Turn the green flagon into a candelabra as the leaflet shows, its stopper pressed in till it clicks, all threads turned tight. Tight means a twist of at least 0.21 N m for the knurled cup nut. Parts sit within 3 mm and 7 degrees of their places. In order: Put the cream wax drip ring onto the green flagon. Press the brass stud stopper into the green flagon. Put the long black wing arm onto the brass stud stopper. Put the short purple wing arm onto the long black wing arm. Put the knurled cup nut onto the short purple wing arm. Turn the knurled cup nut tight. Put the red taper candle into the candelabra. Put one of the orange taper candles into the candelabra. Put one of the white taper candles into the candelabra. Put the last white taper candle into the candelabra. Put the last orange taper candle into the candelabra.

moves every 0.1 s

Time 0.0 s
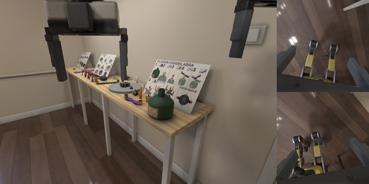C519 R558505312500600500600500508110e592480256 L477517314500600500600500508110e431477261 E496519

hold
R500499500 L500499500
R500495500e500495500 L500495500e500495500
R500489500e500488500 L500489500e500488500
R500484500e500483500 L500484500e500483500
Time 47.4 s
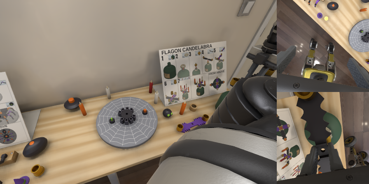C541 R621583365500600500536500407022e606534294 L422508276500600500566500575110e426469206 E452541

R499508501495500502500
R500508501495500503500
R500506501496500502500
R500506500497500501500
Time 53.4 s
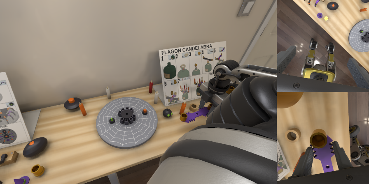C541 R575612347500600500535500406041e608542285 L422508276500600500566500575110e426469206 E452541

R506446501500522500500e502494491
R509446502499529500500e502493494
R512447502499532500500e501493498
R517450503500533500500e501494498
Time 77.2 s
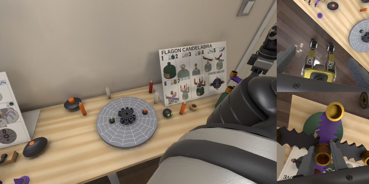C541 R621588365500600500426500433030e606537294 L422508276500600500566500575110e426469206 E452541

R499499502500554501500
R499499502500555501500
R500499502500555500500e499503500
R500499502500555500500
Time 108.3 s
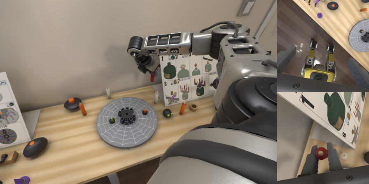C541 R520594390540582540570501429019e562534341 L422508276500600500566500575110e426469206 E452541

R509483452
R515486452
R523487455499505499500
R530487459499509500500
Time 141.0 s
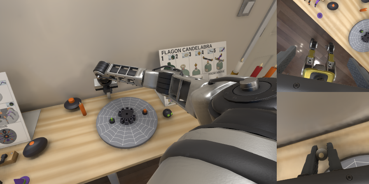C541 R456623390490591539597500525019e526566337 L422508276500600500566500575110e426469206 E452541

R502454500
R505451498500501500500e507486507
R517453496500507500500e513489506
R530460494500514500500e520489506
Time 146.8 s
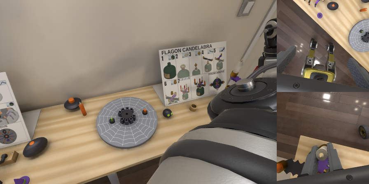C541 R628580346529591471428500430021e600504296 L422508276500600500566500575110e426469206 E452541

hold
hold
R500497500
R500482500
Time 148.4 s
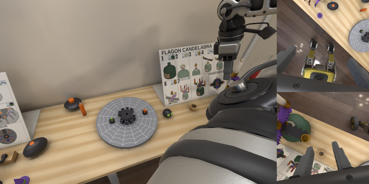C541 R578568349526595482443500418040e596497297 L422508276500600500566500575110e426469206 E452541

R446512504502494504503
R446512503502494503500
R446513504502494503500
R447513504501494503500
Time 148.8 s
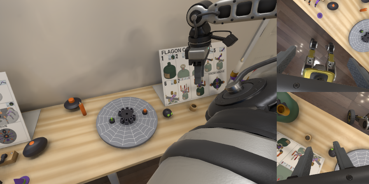C541 R554574351524596487451500413043e593504310 L422508276500600500566500575110e426469206 E452541

R447512504501494503500
R446512504502494504500
R446513504502494504503
R446513504501494503500
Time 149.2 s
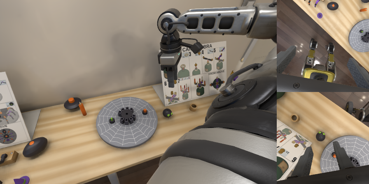C541 R531579352520598491459500409046e585522326 L422508276500600500566500575110e426469206 E452541

R446513504501494503500e459578532
R446513503501494504500e454557524
R445511503502494503500e453533520
R445512503502494503500e454518517
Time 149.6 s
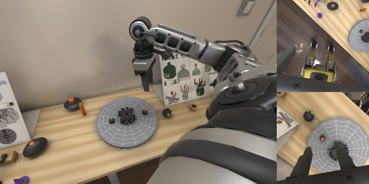C541 R507585354516599494467500405046e566548338 L422508276500600500566500575110e426469206 E452541

R445512504501494504500e457509514
R446513503501493504500e458501512
R446512503501493503500e458497510
R446512504501494503500e458493508
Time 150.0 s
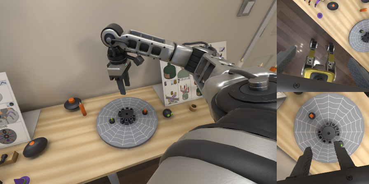C541 R483590355512599497477500403046e546549343 L422508276500600500566500575110e426469206 E452541

R446513504501494504500e457497504
R446513504501494504500
R446513503501494504500
R446513503500494504500
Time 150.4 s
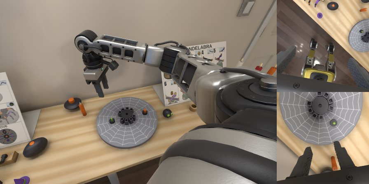C541 R459595357508600499486500401046e525550343 L422508276500600500566500575110e426469206 E452541

R447513503500494504500
R448515504501494504500
R450517504501494505500
R461521502500495504500
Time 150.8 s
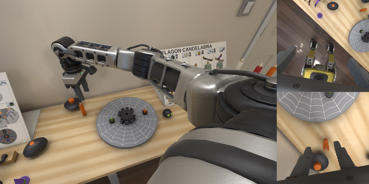C541 R436601358503600500495500400046e504550337 L422508276500600500566500575110e426469206 E452541

R475521502500496503500
R488515502
hold
hold
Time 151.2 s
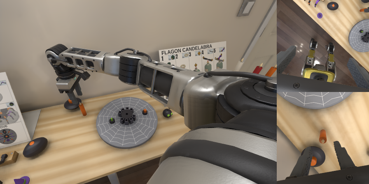C541 R429607358501600500498500400046e496550332 L422508276500600500566500575110e426469206 E452541

hold
hold
hold
R500501500
hold
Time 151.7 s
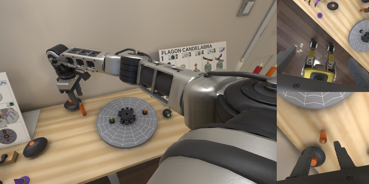C541 R430607358500600500498500400046e497550333 L422508276500600500566500575110e426469206 E452541

hold
hold
R500511499
R501523499500499500497
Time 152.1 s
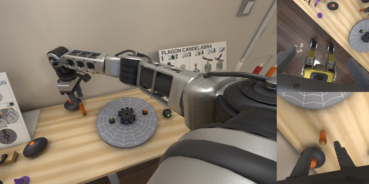C541 R430611358500600500498500400046e497551332 L422508276500600500566500575110e426469206 E452541

R501530499
R500530500500500500487
R500526500
R500520500
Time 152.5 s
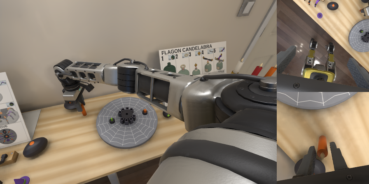C541 R430623358500600499499500400030e495556329 L422508276500600500566500575110e426469206 E452541

R500510500
R500503500
hold
R500500500500500500483
hold
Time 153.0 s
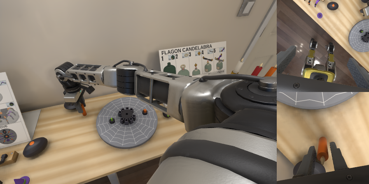C541 R430624358500600500499500400025e494557329 L422508276500600500566500575110e426469206 E452541

hold
hold
hold
R500500500500500500493
R500500500500500500504
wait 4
R500483500
R501465500
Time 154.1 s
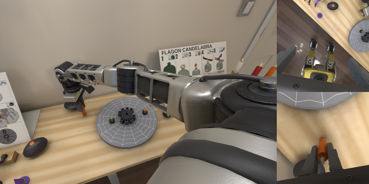C541 R430622358500600500499500400019e495556329 L422508276500600500566500575110e426469206 E452541

R502452500
R506450500500501500500
R518453500500504500500
R532461500500506500500
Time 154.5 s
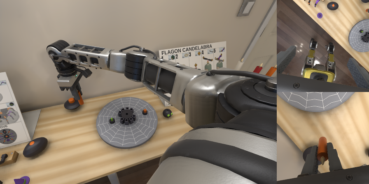C541 R434601358500600501496501400019e503549336 L422508276500600500566500575110e426469206 E452541

R544473500499508500500
R550483499499509500500
R553489499499510499500
R554491499499510499500
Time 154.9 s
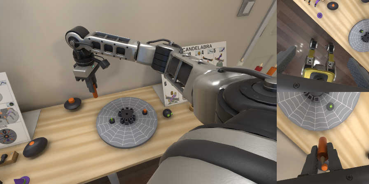C541 R454591358499600501483501401019e524548343 L422508276500600500566500575110e426469206 E452541

R554492499499510499500e551501503
R554492499499510500500
R553492499499509500500
R554492499499509499500
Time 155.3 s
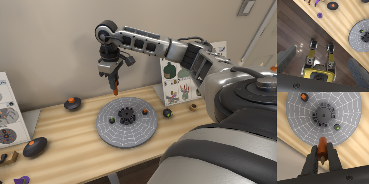C541 R477587357499600501469500405019e547546344 L422508276500600500566500575110e426469206 E452541

R554492499499510499500
R553491500499510500500
R553491500499510500500
R554492499500510500500
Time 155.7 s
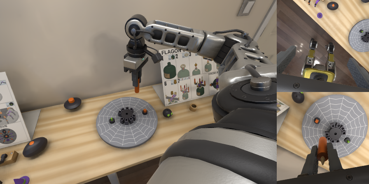C541 R501583357500600500455500410019e570539337 L422508276500600500566500575110e426469206 E452541

R554491499500510500500
R553491499499509500500
R553491500499509500500
R553491500500510499500
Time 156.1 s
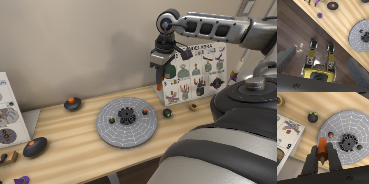C541 R525579357499600500443500418019e589525323 L422508276500600500566500575110e426469206 E452541

R553491499500510499500
R553491499500509500500e524481461
R553491500500509500500
R553491500500510500500
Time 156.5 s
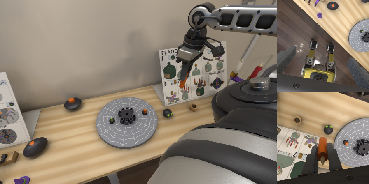C541 R548575357500600500432500427019e599516306 L422508276500600500566500575110e426469206 E452541

R553491499500510500500
R553491499500509500500
R554491500499509499500
R553492500499510499500e506498478
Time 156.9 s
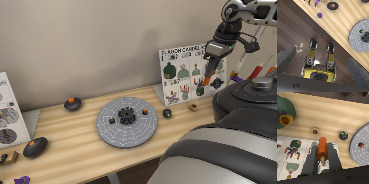C541 R571571357499600500422500438019e604511292 L422508276500600500566500575110e426469206 E452541

R552493499500510499500
R550496499500509500500
R540504499500507500500
R526511500500506499500
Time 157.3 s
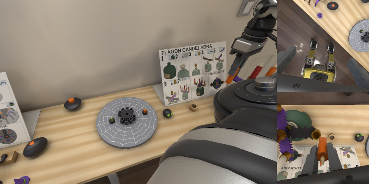C541 R592570356499600500414499449019e605511286 L422508276500600500566500575110e426469206 E452541

R513509501
hold
hold
hold
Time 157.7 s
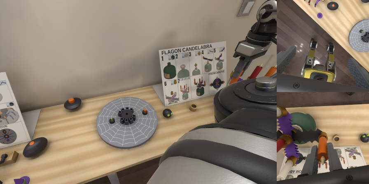C541 R596573357500600500413500451019e606512285 L422508276500600500566500575110e426469206 E452541

hold
R500504500
R500507500
R499507501
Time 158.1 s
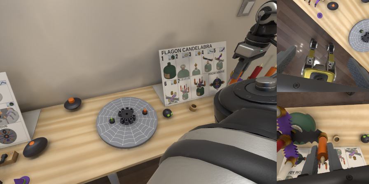C541 R596574357500600500413500451019e606512286 L422508276500600500566500575110e426469206 E452541

R500506501
R500506500
R500507500
R500511500
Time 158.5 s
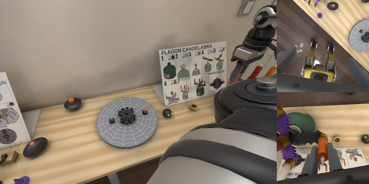C541 R596577357500600500413500451019e606513286 L422508276500600500566500575110e426469206 E452541

R500514500
R500510500
hold
hold
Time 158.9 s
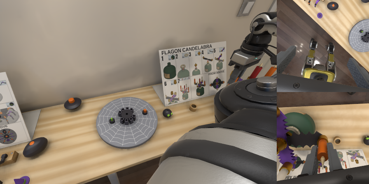C541 R596581357500600500413500451019e606513287 L422508276500600500566500575110e426469206 E452541

hold
R500501500500500500517
hold
hold
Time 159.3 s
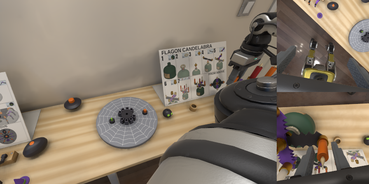C541 R596581357500600500413500451036e606513287 L422508276500600500566500575110e426469206 E452541

hold
R500491500e501502498
R500477500
R499465500500498500500
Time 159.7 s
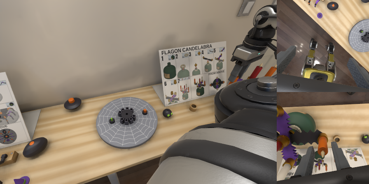C541 R595574357500600500413500451036e606513286 L422508276500600500566500575110e426469206 E452541

R497460499499493500500
R496463499497485498507
R496471499496476496500
R495477499495469495519
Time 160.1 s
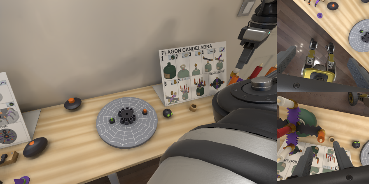C541 R594560356505600496430501429058e604509287 L422508276500600500566500575110e426469206 E452541

R495479499495467495500e497497509
R495478499496468495519e497497507
R495478500497468494500e497496505
R494478501498468493519e495488501
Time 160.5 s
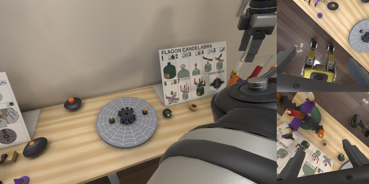C541 R591550356516599496472500404096e603507290 L422508276500600500566500575110e426469206 E452541

R494478501498468493500e493482498
R494478501499468493500
R495479502500469493500
R496484501501476495500
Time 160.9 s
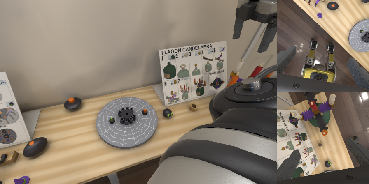C541 R589540357526596505519500402100e601501288 L422508276500600500566500575110e426469206 E452541

R498493500500489498500
hold
R500500501500500500500
hold
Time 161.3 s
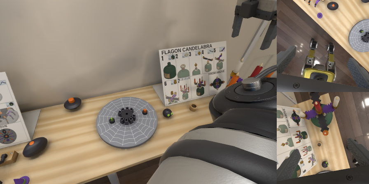C541 R589539357527596507525500403100e601501288 L422508276500600500566500575110e426469206 E452541

R500500500
hold
hold
hold
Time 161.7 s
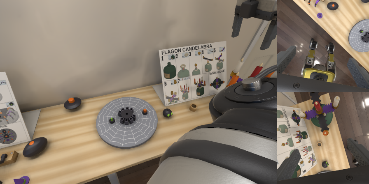C541 R589539357527596507524500403100e601501288 L422508276500600500566500575110e426469206 E452541

hold
hold
hold
hold
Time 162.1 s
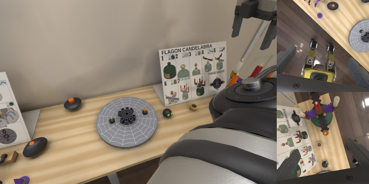C541 R589539357527596507524500403100e601501288 L422508276500600500566500575110e426469206 E452541

done
